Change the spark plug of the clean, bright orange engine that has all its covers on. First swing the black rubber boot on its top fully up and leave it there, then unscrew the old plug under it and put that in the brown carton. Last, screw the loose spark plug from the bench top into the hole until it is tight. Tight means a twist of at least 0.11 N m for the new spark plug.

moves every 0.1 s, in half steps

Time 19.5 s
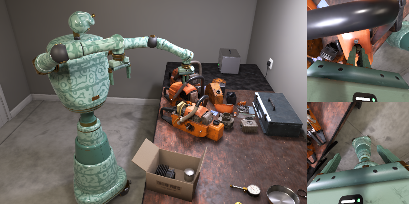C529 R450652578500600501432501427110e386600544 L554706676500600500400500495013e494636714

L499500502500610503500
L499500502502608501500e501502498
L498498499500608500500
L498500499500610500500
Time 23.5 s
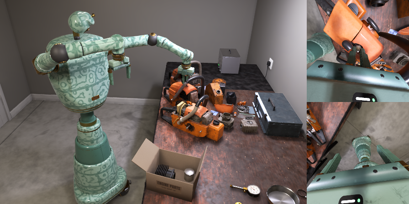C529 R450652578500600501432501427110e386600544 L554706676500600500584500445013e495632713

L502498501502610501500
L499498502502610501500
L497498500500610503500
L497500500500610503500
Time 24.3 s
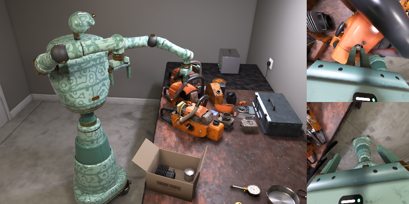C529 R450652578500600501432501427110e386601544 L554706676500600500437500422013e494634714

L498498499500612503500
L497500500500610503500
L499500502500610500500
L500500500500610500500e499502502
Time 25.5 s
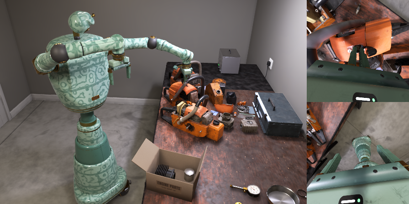C529 R450652578500600501432501427110e386600544 L554706676500600500490500599009e494638715

L500500500500436500500
L500500500498396499500
L500500500500388497500e499492502
L500500500500388497500
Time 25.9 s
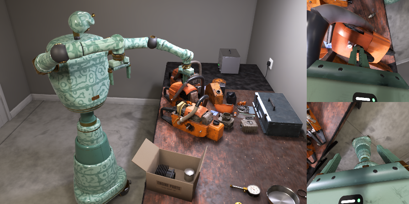C529 R450652578500600501432501427110e386600544 L554706676500600500432500573008e494637714

L500500500500390497500
L500500500500390497500
L500500500500390497500e499490502
L499500502501390496500
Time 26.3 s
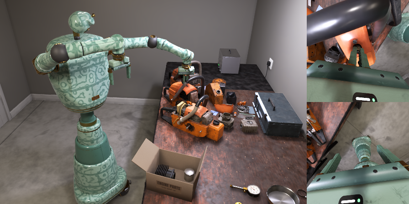C529 R450652578500600501432501427110e386600544 L554706676499600499400499499008e494636714

L499500502501390496500
L499500502502390497500
L499500502501390498500
L499500502502390497500
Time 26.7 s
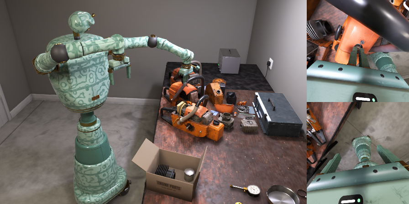C529 R450652578500600501432501427110e386600544 L554706676499600499441499419008e494635714

L499500502502390497500e501488498
L499500502502390497500
L497500500502390497500
L498500499502390497500
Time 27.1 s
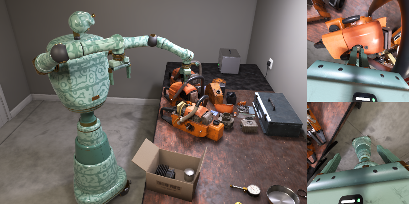C529 R450652578500600501432501427110e386600544 L554706676499600500510500401008e494634713

L498500499501390498500
L498500499502388497500
L498500499502390497500e501488498
L498500499502390497500
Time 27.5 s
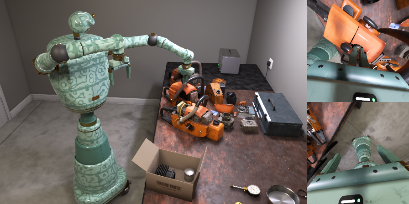C529 R450652578500600501432501427110e386600544 L554706676499600500586501449008e495632713

L498500499502390497500
L498500499502390497500
L498500499502398497500
L498500499502436497500e501492498
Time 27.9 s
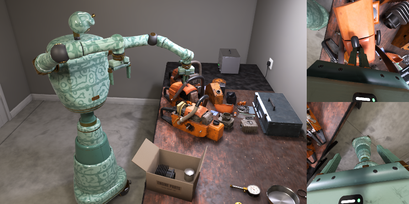C529 R450652578500600501432501427110e386600544 L554706676499600499597501523008e495631712

L500500500501476498500
hold
hold
L498498499501548498510
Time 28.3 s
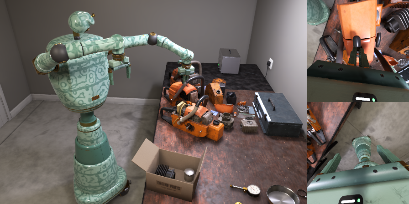C529 R450652578500600501432501427110e386600544 L554706676499600499597501523008e495630712

L498498499501594498505
L498498499503610500500
L500498500502612501500
L500500500500610500500e503502500
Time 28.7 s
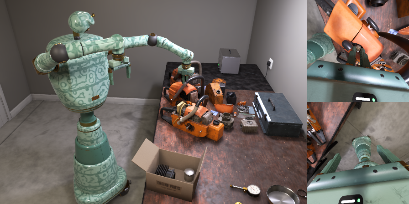C529 R450652578500600501432501427110e386600544 L554706676500600500583500445013e495632713

L499500502500610500500
L499498502502612501500
L500498500502610501500
L500500500500610503500
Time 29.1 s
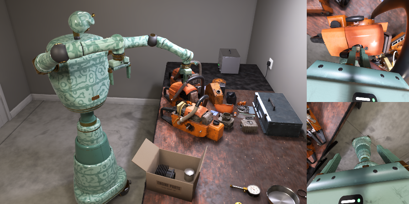C529 R450652578500600501432501427110e386600544 L554706676500600500525500403013e494633714

L500500500500610503500
L500498500500610500500
L497498500500610500500e499500504
L497500500502610501500
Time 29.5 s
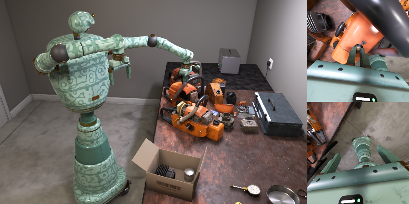C529 R450652578500600501432501427110e386600544 L554706676500600500437500422013e494635714

L500498500500610503500
L500500500500612503500
L500500500500612500500
L499498502500612500500
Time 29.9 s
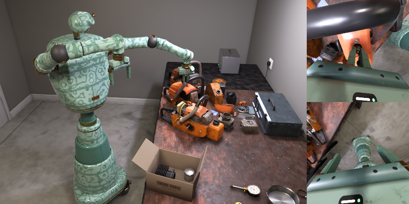C529 R450652578500600501432501427110e386600544 L554706676500600500400500495013e494636714

L497498500502608501500e500498500
L498500499502610501500
L501500498499596502487
L499500502500518500500
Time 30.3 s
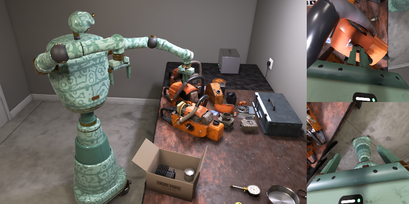C529 R450652578500600501432501427110e386600544 L554706676500600500420500560009e494637714

L499498502500436500500
L500498500498396499500
L500498500500388497500
L499496502501386498500
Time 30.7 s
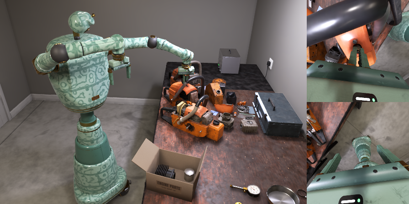C529 R450652578500600501432501427110e386600544 L554706676500600500401500490008e494636714

L499496502500388497500e503488500
L499496502500390497500
L499496502501390498500
L500494500502390497500
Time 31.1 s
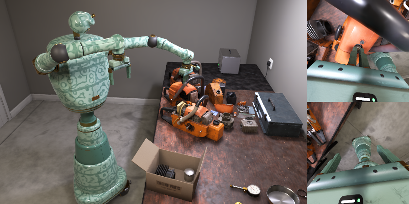C529 R450652578500600501432501427110e386600544 L554706676499600499441499419008e494635714

L500494500501390496500
L497494500501390496500
L497494500502390497500e500486500
L497492500502390497500
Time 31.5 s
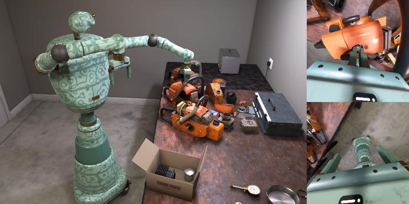C529 R451652578500600501432501427110e386600544 L554706676499600499520499402008e494634714

L497492500502390497500
L498492499502390497500
L498492499502390497500
L498490499502390497500
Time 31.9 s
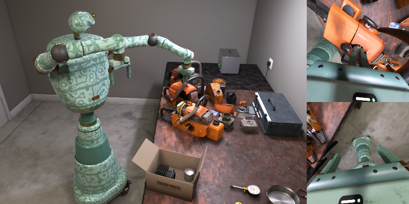C529 R450652578500600501432501427110e386600544 L554706676499600499585500448008e494632713

L498490499502390497500e501486498
L497492500502388497500e502484497
L499498502501396498500e501490498
L500500503500436500500
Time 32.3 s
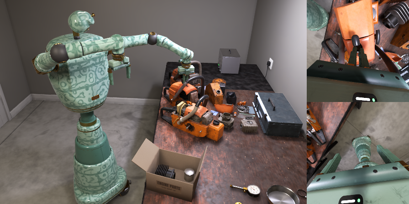C529 R450652578500600501432501427110e386600544 L554704676500600500597500522008e495630712

L499500502500478500500
hold
L497498500500500500500
L500496500500502500500
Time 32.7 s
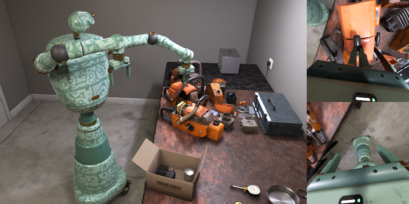C529 R450652578500600501432501427110e386600544 L554704676500600500597500526008e495630713

R495500496 L500484500500510500500
R490500490 L500470500500522500500
R479498482 L497460500500530500500
R469498472 L497452498499534502500
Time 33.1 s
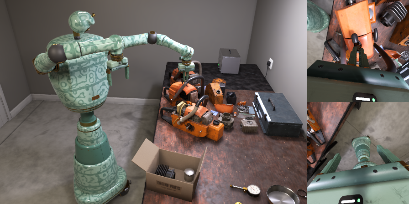C529 R447652575500600501432501427110e384600542 L554698676500600500600500509008e494629714

R459498464 L493446492498536499500
R453500457 L489442484497536498500
R446500449 L483440480497536498500
R441498443 L479438474495536496500
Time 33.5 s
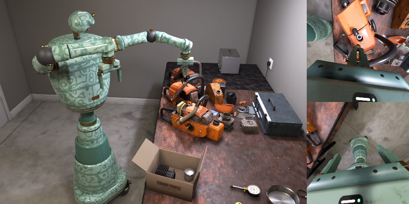C529 R437652565501600501432501427110e373600535 L552685672502600497598497481008e492626717

R436498439 L477438468495536494500
R434498438 L477440465495536494500
R433500437 L477444460496536495500
R433500437 L477450455496536495500e502480491
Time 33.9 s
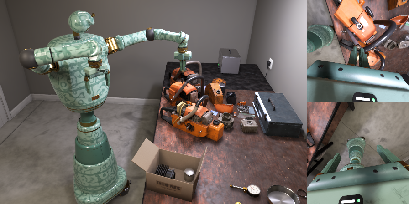C529 R423652551501600501432501427110e356601528 L547673664506600493589492455008e491624719

R436498439 L477458448496536495500e501480488
R439498441 L477464440495536494500e505484484
R444498448 L478474436496536492500e506484479
R451500453 L479482434496534492500
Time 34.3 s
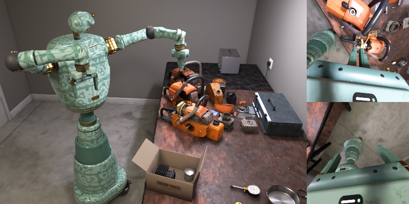C529 R412652540501600501432501427110e341603525 L542666653508599489575486436008e492620715

R459500461 L480486430497536490500
R467498470 L480490430497536490500
R477498480 L481492433497534490500
R487498488 L481490433497534490500
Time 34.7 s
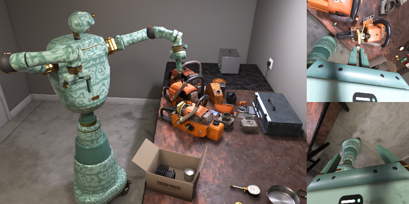C529 R404652533501600501432501427110e333605524 L538664638512598484554480418008e494617708

L480490430498536489500
R497500498502500501500 L480490430498536489500
L480490430497536488500
L479490432498534489500
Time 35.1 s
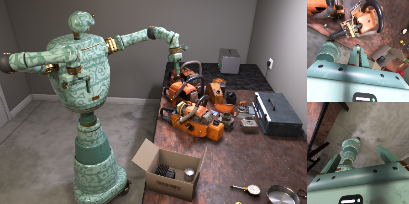C529 R404652532500600501432501427110e332605524 L533662620516596479525475406008e496616700

L479490432500534487500
L480490430500534487500
L480490430498534486500
L480490430498536486500
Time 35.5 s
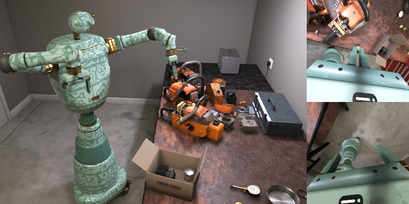C529 R404652532500600501432501427110e332605524 L529660605519595474498474403008e497615690

L481490433501536486500
L481490433501534486500
L480490430501532486500
L480490430502532484500
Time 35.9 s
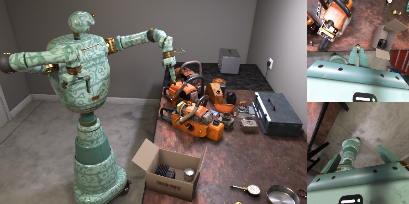C529 R404652532500600501432501427110e332605524 L525658590522593470470477407008e497615679

L481490433500534483500
L479488432500534483500e490494450
L479490432502532484500
L479490432503532482500
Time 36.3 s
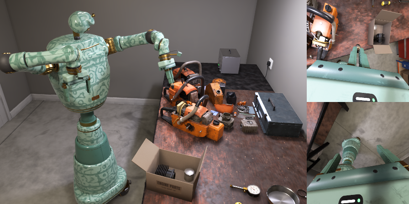C529 R404652532500600501432501427110e332605524 L521656575525590465445484418008e495614666

L481492433502532481500
L479490432502532481500
L481490433503532482500
L481490433504532481500
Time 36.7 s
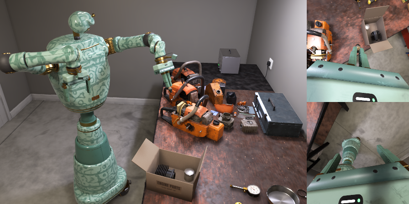C529 R404652532500600501432501427110e332605524 L517655561528588461428493432008e491615654

L479488432503532480500
L479488432503530480500
L479490432504530481500
L479490432506530479500
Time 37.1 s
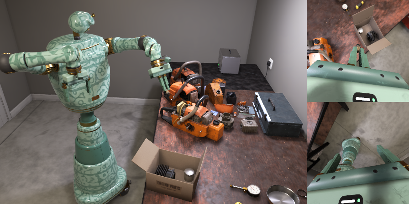C529 R404652532500600501432501427110e332605524 L512653544531585457412508453008e484617640

L479488432504530478500
L481490436503528480500
L486492449503522482500
L489494464502516487500
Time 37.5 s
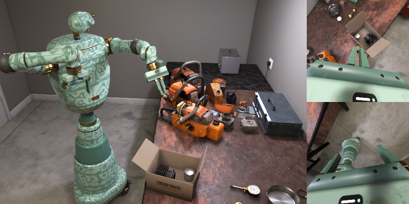C529 R404652532500600501432501427110e332605524 L508651531534582453407522471008e473619627

L494494481
hold
L500498503500500500500
hold
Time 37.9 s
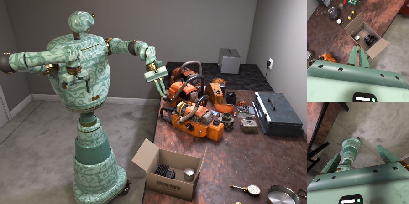C529 R404652532500600501432501427110e332605524 L508651530534581453407524473008e470619625

hold
hold
hold
R499498502
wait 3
R499502502 L500500500
R499508502e501514498 L500508500e501512498
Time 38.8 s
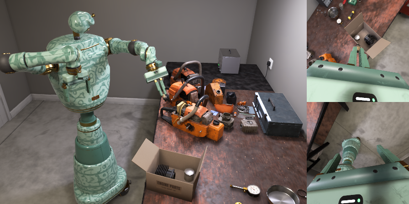C529 R404652532500600501432501427110e332605524 L508651530534581453407524473008e470619625

R500518500e502526497 L498520499e506528499
R500528500e504534495 L500530500e510540500
R502534501e502540494 L500536500e513548500
R502542501e503546492 L500544500e514556501
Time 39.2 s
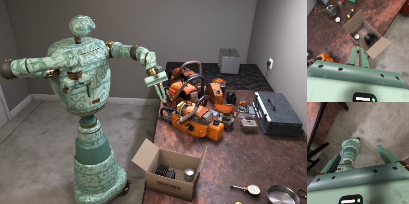C529 R404659532500600501432501427110e332612523 L508659529534581453406524473008e472627625

R500550500e502550491 L500552500e516560502
R500544500e502544494 L500544500e514550501
R499542502e502544494 L499540502e514550501
R499536502e502540494 L499536502e513546500
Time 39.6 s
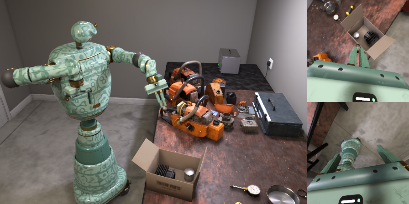C529 R404669532500600501432501427110e333622522 L508669529534581453407523473008e475639625

R499530502e502536497 L500532500e510540500
R499536502e504542495 L500538500e511546498
R499540502e503544492 L499540502e516550499
R500538500e503540492 L500538500e513546500
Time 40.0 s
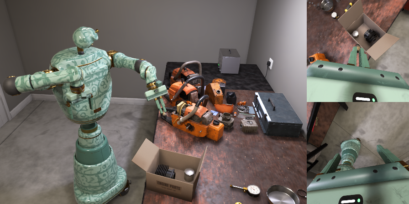C529 R404677532500600501432501427110e333631520 L508677529534581453407524473008e478649625

R500530500e504534495 L500530500e510536497
R499530502e504534495 L499530502e511538498
R499530502e504536495 L499530502502500501500e511540498
R500538500e503542492 L500538500e514546498
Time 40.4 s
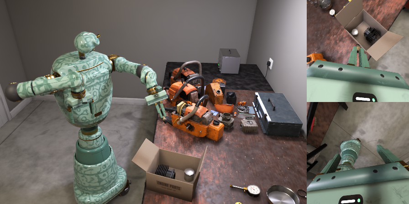C529 R404685532500600501432501427110e333639519 L508685529534582453406523474008e480658625

R500542500e504548491 L500542500e517554498
R500542500e504550491 L500542500e518556499
R499544502e506550489 L499544502e518558499
R499544502e506550489 L499544502e518556499
